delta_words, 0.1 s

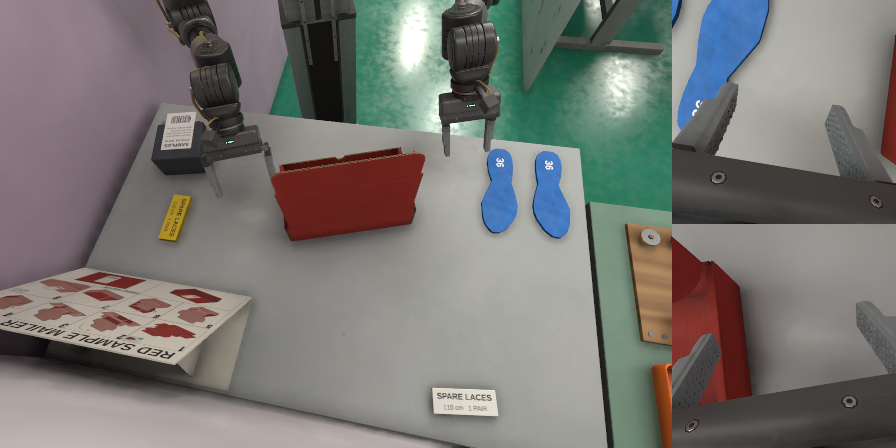R -235 676 386, 11 80 -59, -98 0 -18, 110. L 246 672 466, 15 89 -42, -99 16 -1, 72. Base. Camera 798, -5 92 40, 100 6 0

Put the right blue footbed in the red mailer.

R down 1 L right 55 down 6 near 4 tipaway 5 tipright 6 open 6 B500500500
